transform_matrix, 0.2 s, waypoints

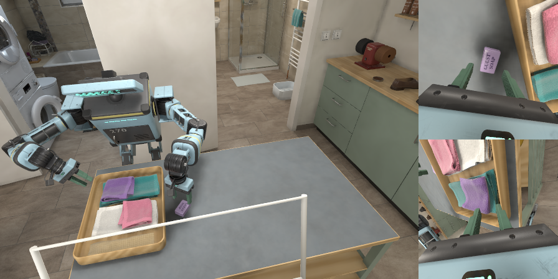R 512 -130 110, 0 62 -79, 5 -79 -62, 33. L 660 301 81, 0 1 -100, -56 -83 0, 64. Base. Camera 1361 363 910, -80 8 -60, 13 99 -4
right matrix: 0.999 0.047 0.000 0.512 0.037 -0.787 0.616 -0.130 0.029 -0.616 -0.788 0.110; gripper: 0.033
left matrix: 0.826 -0.564 -0.005 0.660 -0.564 -0.826 0.006 0.301 -0.007 -0.002 -1.000 0.081; gripper: 0.064
base: 0.000 0.000 0.000

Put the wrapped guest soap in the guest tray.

right matrix: 0.998 0.057 0.015 0.509 0.040 -0.837 0.545 -0.142 0.043 -0.544 -0.838 0.122
